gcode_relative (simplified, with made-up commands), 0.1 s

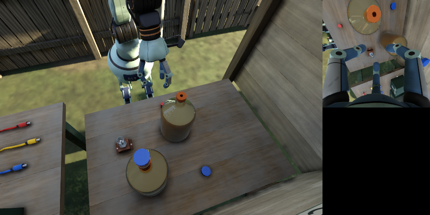R 448 83 1084, 33 7 -94, 82 -52 25, 54, tips 0 -35 146, 30 17 146, -30 17 146. Base. Camera 803 4 1497, -51 13 -85, 24 97 0

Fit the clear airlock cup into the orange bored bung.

G91 G1 X-5.1 Y-19.3 Z-8.4 A0.2 B-3.3 C-1.3 S54.8
